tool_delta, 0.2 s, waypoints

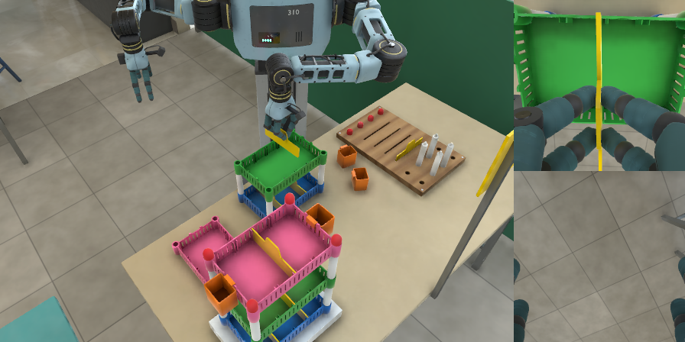R -407 820 1148, 0 100 0, 19 0 -98, 112, tips 19 -66 131, 19 66 131, -19 66 131, -19 -66 131. L 30 868 951, 1 100 1, -76 1 -65, 0, tips 18 6 131, 19 -7 131, -19 -7 131, -19 7 131. Base. Camera 1144, -4 74 68, 100 5 0

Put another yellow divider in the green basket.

R502500499m500500500r500500500 L499506533498500502500t500489495i500518491m500517491r500485492 B500500500
